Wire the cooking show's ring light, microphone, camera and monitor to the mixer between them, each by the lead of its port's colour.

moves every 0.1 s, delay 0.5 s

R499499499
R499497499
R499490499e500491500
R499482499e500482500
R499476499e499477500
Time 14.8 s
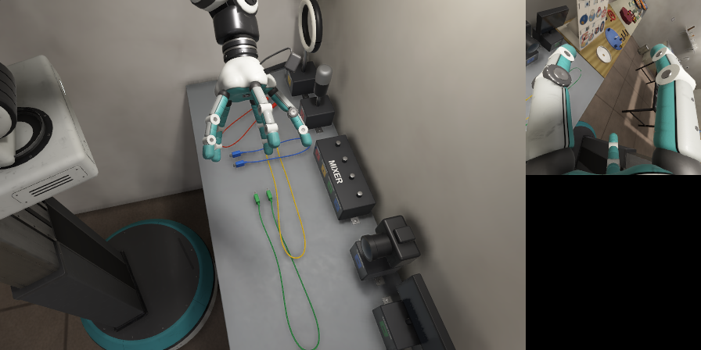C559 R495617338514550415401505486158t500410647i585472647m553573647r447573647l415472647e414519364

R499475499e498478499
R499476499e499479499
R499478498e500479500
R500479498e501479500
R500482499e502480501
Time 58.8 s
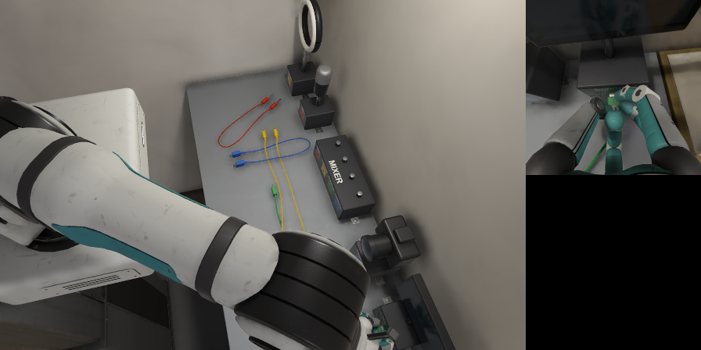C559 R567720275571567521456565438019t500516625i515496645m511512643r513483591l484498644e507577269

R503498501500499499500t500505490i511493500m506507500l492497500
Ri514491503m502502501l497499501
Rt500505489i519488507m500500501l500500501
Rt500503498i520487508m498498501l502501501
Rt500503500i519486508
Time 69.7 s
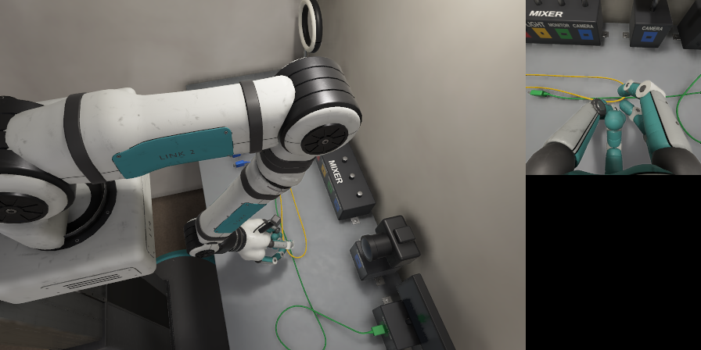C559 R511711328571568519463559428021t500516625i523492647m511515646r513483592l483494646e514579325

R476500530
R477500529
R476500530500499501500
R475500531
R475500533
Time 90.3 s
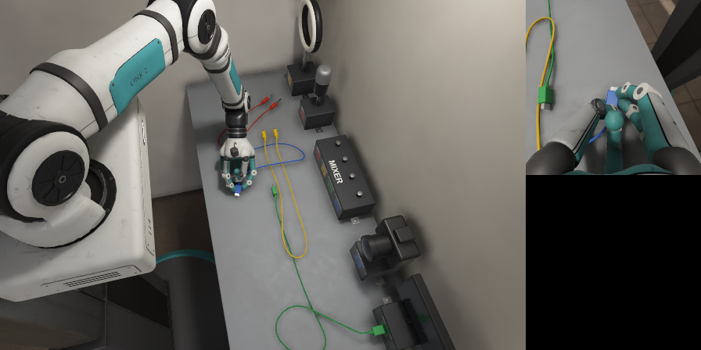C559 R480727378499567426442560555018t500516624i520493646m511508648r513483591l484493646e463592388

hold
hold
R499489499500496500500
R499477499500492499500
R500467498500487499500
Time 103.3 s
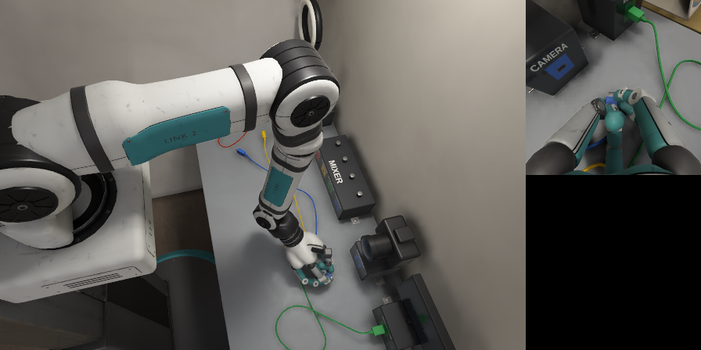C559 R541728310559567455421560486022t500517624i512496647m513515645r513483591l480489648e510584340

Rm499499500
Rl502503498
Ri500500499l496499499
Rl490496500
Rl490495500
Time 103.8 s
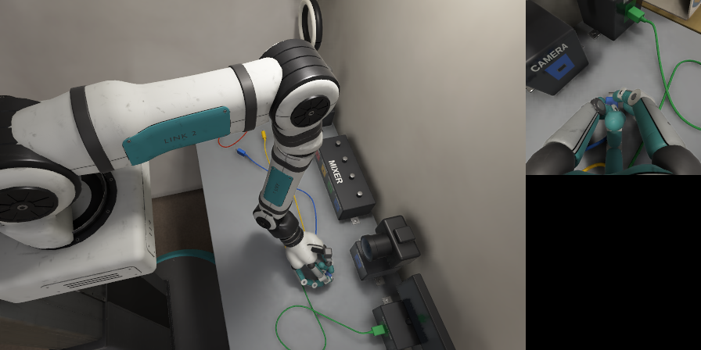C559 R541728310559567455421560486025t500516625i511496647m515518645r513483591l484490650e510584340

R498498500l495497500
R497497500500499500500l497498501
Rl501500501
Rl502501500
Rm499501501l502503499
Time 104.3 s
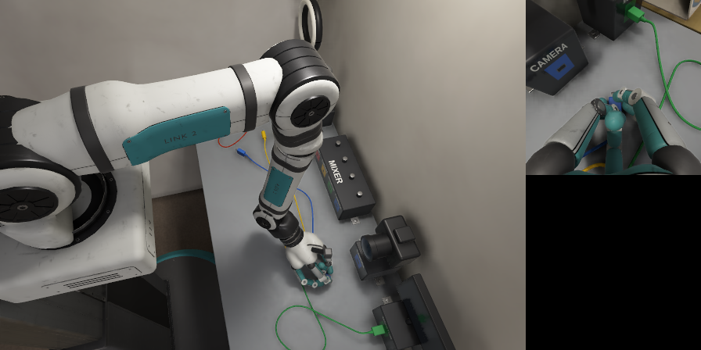C559 R541728309559567455421560486024t500517624i511496646m515517645r513483591l483491648e510584340

R499499499l500503498
Rr499500503l499503498
R497500499500499500500i500500501
R495501499501498500500
R495501499
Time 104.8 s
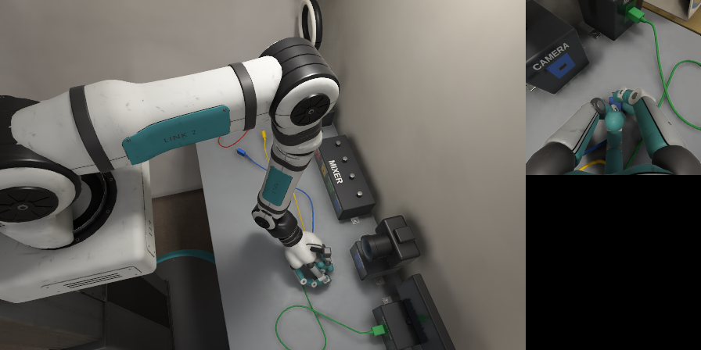C559 R540727310559567455421560485024t500516625i511496646m515517645r513483590l480489649e509584340

R497500499500499500500m499500500
Ri499501499m499501501l499501500
Ri499502498m498502501
Rl498502500
Ri499503498m498503501l497503501
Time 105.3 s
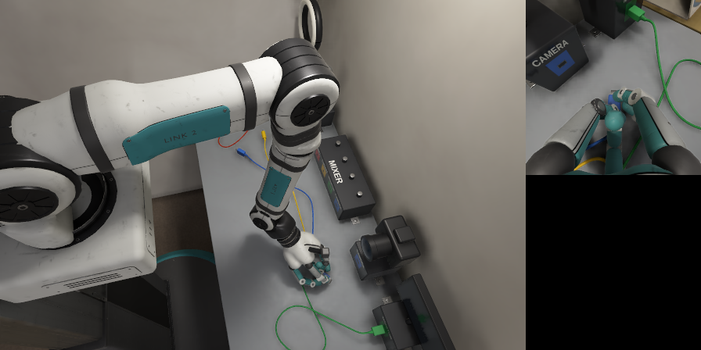C559 R539727310560567457422560484024t500517625i512496647m514518646r513483591l479492647e509584340

Rm498504501
Ri500501500m498505501
Ri501499502l497502502
Ri501498502m499506500
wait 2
R500500499
R500499499
R499499498
Rm501498500l500499499
Rm501495501l500497499
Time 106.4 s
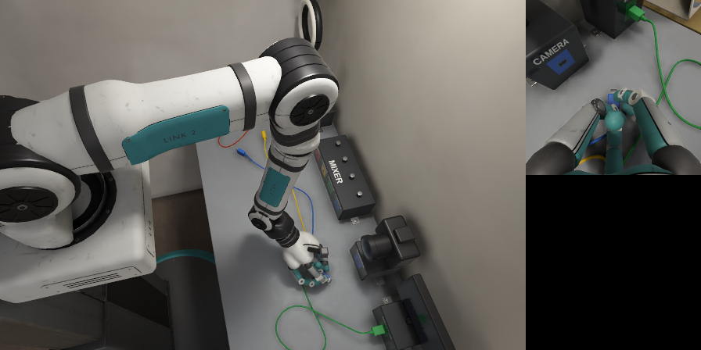C559 R539727310561567457422560484025t500516625i512496647m513519646r513483591l479494647e509584340

Rm502493501l500497497
R500499499m501497500l500498499
Rm499500500l500500501
Rm499503499l500501501
hold
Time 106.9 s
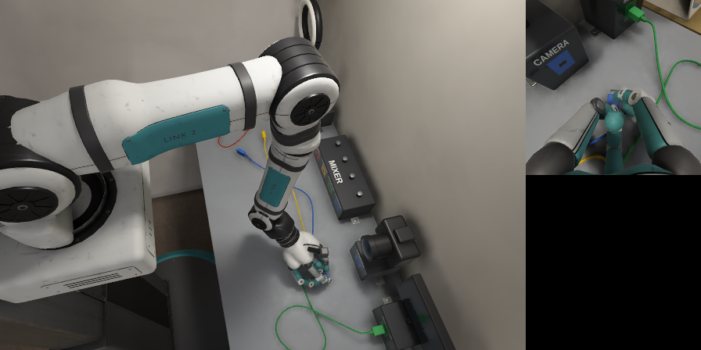C559 R539727310560567457422560484025t500516625i512496647m513520646r513483591l479494647e509584340

Rl500501500
Ri505498500m493491499l510504500
Rm487483488l520507488
Rm487483487l520507487
Ri503499500m487483487l520508487
Rm485486486l518511486
Rm482488486l517513486
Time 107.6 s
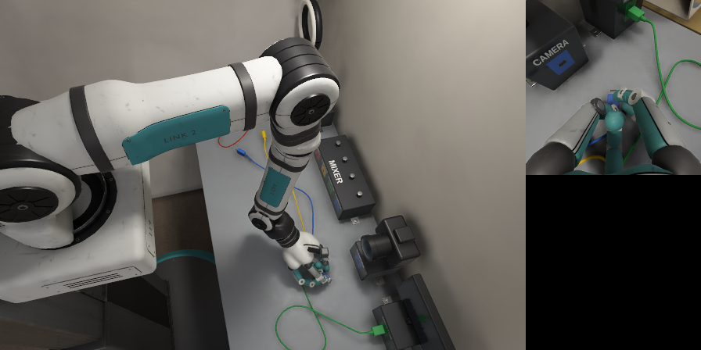C559 R539727310560567457422560484024t500516625i512496647m513518646r513483591l479493646e509584340

Rl517514486
hold
Rl519512486
hold
hold
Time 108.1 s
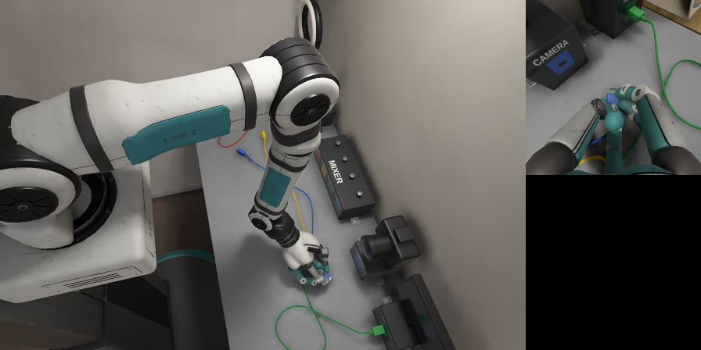C559 R539727310560567457422560484019t500517625i517494647m511509643r513483591l486492644e509584340

hold
hold
R499499498
hold
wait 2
R499489499500497500500
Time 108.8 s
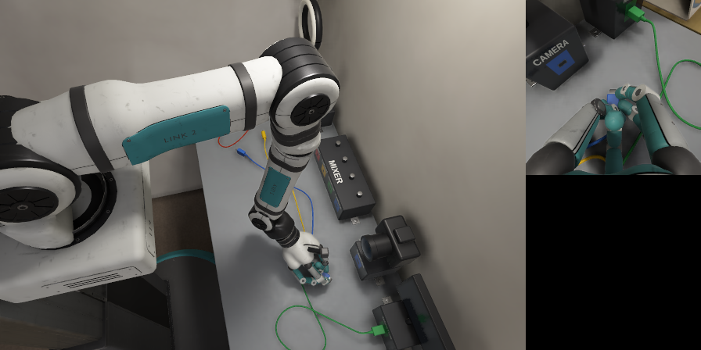C559 R539727310560567457422560484019t500516624i517494647m510511643r513483591l485494644e509584340

R500480499500493500500
R503479499500488500500
R505483499501484500500
R507489501501482499500
R508495502501481499500
R508499502500481500500
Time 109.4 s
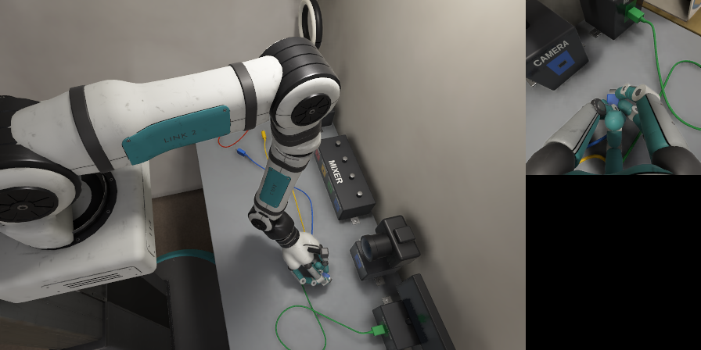C559 R539725310561567458422560482019t500516625i517494647m510511643r513483591l485494644e510582339

R509500502500481500500
R510501502501481499500
R510501502501481499500
R511501502501481500500
R513501502501482500500
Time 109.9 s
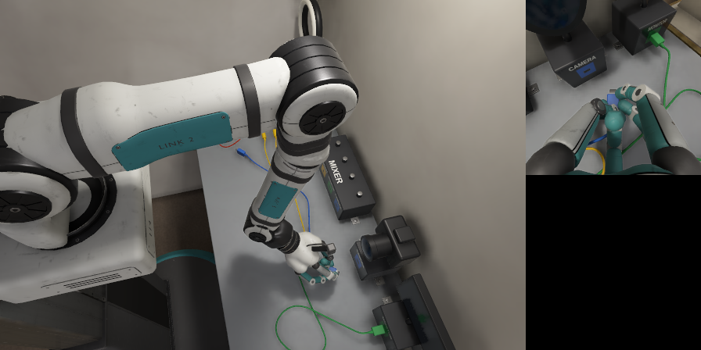C559 R542718311571567477430560461019t500516625i517494647m510511643r513483591l485494644e513576329

R516501502501484500500
R516502503501487500500
R510501502
R503500500500498500500
hold
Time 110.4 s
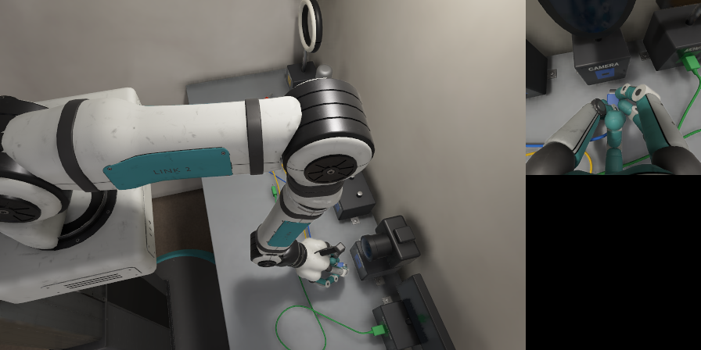C559 R548719313574567503448561440019t500517625i517494647m510511643r513483591l485494644e515576312

hold
R500499501501500500500
R501499501
R503499501
R504499501
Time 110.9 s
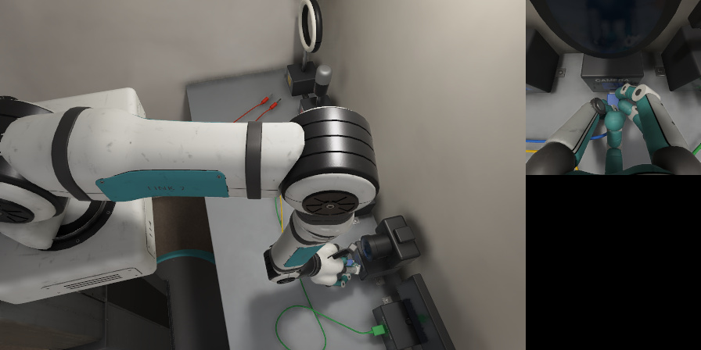C559 R554720315572567517460561432019t500516625i517494647m510511643r513483590l485494644e516576304

R505498501
R505498501
R505499501
R506499501
R506499501
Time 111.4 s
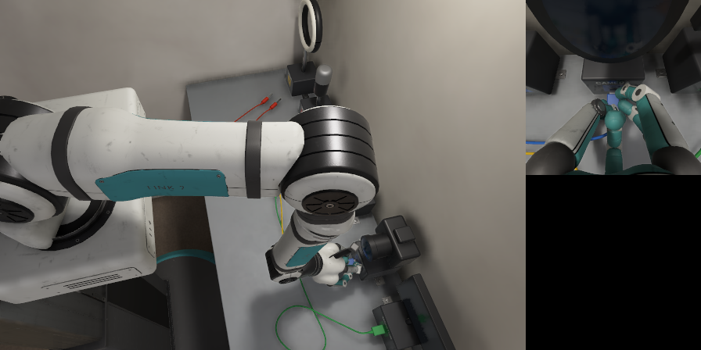C559 R556720315572567518460562432019t500517625i517494647m510511643r513483591l485494644e516576304

R507498501
R508498501
R509498501
R509499501i501498501
R509499502i503496501
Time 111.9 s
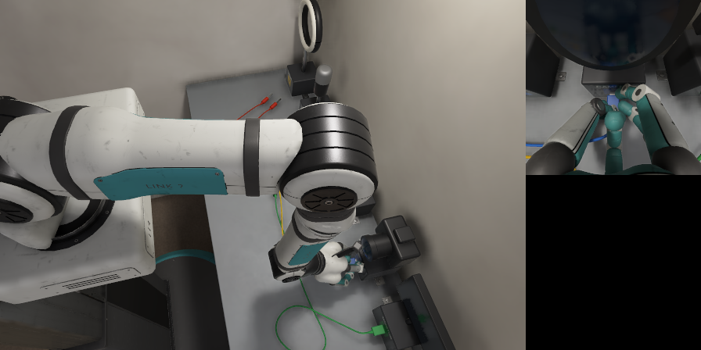C559 R557720316572567518460561432019t500516625i517495647m508512643r513483590l485495644e515576304

Ri505494502
Ri506492503
Ri508491504
hold
Ri511497500m497497496l504502496
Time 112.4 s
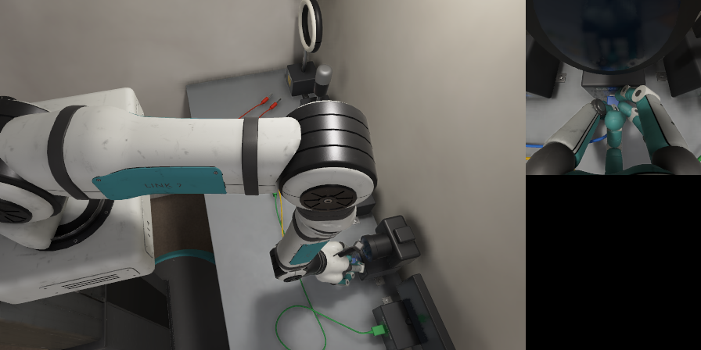C559 R557719316572567518459561432019t500517625i515496646m507513643r513483591l484496644e515575305

Ri510497499m506508499l490497499
Ri510497499m506508499
Ri511495500m507508499l490496499
R506499500i514491503m507509499l494498500
Ri518487508m503504500l499500501
Rt500503496i519484509m501501501l502501502
Rt500503496i518482508l503501501
